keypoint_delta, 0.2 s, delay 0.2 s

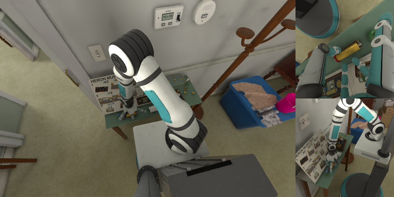R -128 865 335, 0 100 0, -28 0 96, 43, tips 0 -29 146, 109 -35 133, 17 24 146, -17 24 147, -112 -37 129. Camera 914, 0 88 47, 100 0 0

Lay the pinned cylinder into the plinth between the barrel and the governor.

R500520500t500500500i504499496m500500500r500500500l500500500
